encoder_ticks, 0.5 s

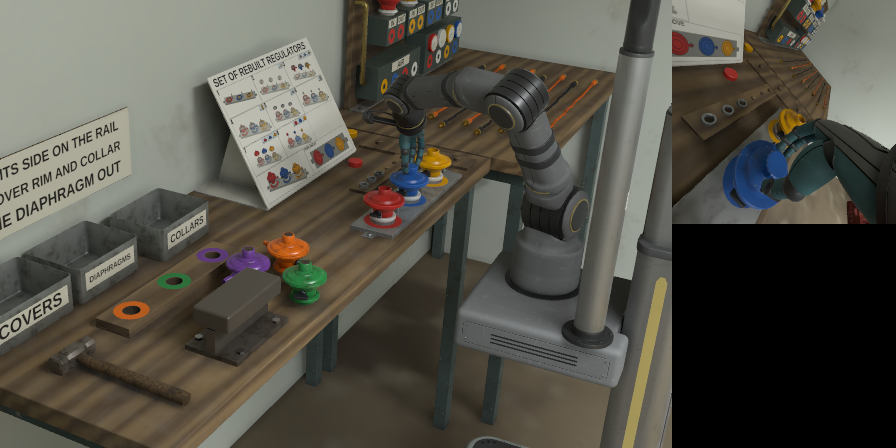R joints 107 -30 86 115 -6 54 74, 406 -143 91, 0 0 -100, 1 -100 0, 40, tips 12 13 104, 20 65 105, 5 66 105. Torso joints 405. Base. Camera -262 1677 850, 38 -82 -42, -90 -43 4
3260,1707,3022,3356,1980,2667,2891,40,12,13,104,20,65,105,5,66,105,405,0,0,2048

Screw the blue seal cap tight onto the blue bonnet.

2624,1890,2330,3524,2155,2346,2001,40,12,13,104,20,66,105,5,65,105,405,0,0,2048
